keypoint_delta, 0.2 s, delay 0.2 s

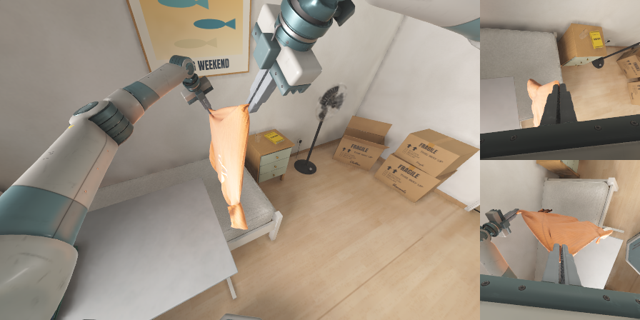R 29 149 375, -29 82 49, 36 57 -73, 5. L -155 343 795, 23 85 48, 83 -43 36, 3. Base. Camera 920, 0 65 76, 100 0 0

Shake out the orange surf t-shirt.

R501503500501502496498497503 L500504500495503499503499502 B500500500
